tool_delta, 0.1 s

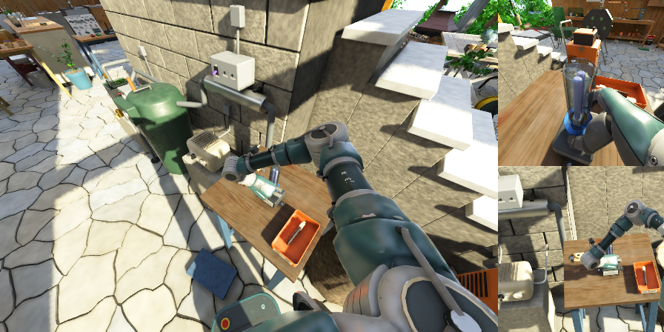R 101 609 409, 37 83 42, 75 -1 -66, 50, tips 16 14 124, 24 78 126, 6 78 125, -10 42 57, -22 41 52. Base. Camera 689, 0 75 66, 100 0 0

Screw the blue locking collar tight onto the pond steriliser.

R500498500477500534486t502536491i498480496m500481495r500500500l501499500 B500500500
